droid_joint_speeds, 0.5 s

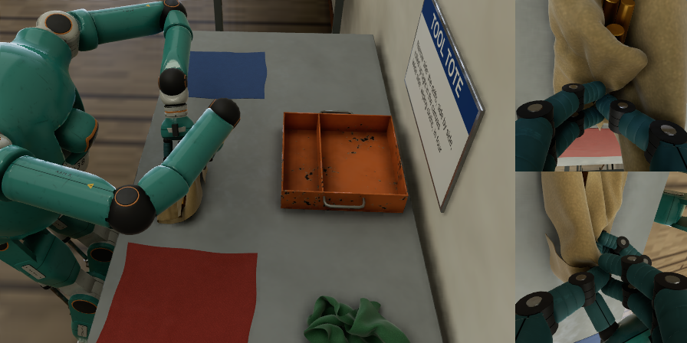R joints 96 42 -64 87 115 -90 -118, 425 -7 124, -43 27 -86, -90 -13 41, 0, tips 0 -2 144, 12 6 146, -12 7 145. L joints 86 58 -71 126 -103 56 88, 395 11 63, 9 -50 -86, 100 4 8, 0, tips 0 4 146, 12 -5 147, -12 -4 147. Torso joints 440. Base. Camera 633 -927 1022, -3 70 -71, 100 4 0

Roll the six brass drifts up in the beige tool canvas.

[0.03, 0.01, 0.03, 0.05, 0.03, -0.02, 0.06, 1.00, 0.000, 0.000, 0.000, 0.000, 0.000, 0.000, 0.000, 0.000, 0.000, 0.01, -0.01, 0.01, 0.02, 0.00, 0.02, 0.03, 1.00, 0.000, 0.000, 0.000, 0.000, 0.000, 0.000, 0.000, 0.000, 0.000, 0.000, 0.000, 0.000, 0.000]
